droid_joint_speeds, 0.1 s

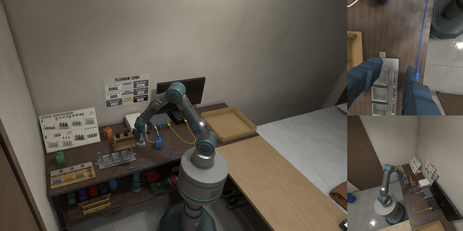R joints -41 32 117 -10 28 -20, 412 301 180, 8 -4 -100, -93 36 -9, 40. Torso joints 263. Base. Camera -752 920 1454, 64 -50 -59, -55 -83 10

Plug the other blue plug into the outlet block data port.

[-0.04, 0.06, 0.00, -0.01, -0.05, -0.03, 0.55, 0.000, 0.000, 0.000, 0.00]
